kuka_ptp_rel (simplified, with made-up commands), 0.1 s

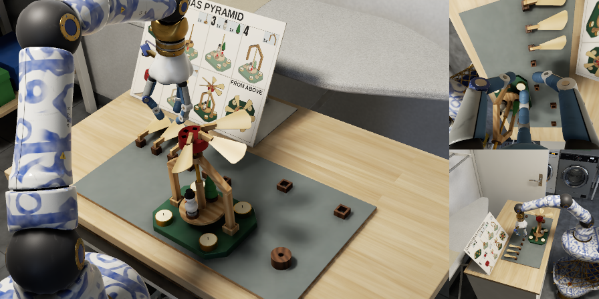R joints -28 37 -29 81 22 72 47, 559 100 170, -9 7 -99, 62 -78 -11, 34, tips 0 -25 147, 21 12 146, -21 12 147. Torso joints 502. Base. Camera -375 -594 959, 67 41 -61, 47 -88 -8

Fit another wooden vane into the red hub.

PTP_REL {A1 0.74, A2 2.04, A3 1.92, A4 -1.37, A5 -0.92, A6 -0.89, A7 -5.84}
GRIP(33.9)
